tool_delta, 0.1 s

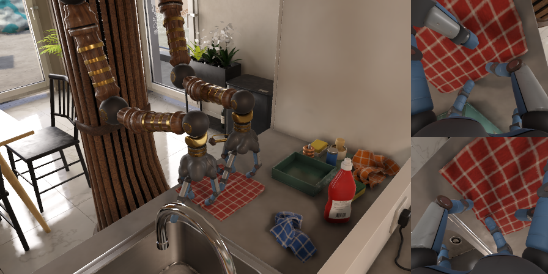R -40 753 946, 1 100 0, 84 0 -54, 44, tips 0 -31 179, 146 0 157, 0 32 178, -143 0 160. L 114 753 1099, 0 100 0, -84 0 54, 43, tips 0 31 179, 146 0 158, 0 -31 179, -146 0 158. Base. Camera 1686, -1 48 88, 100 3 0

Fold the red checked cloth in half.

R499500504500500500501t500500500i500500500m500500500r497500497 L501500505500500500501t500500500i501500500m500500500r499500500 B500500500
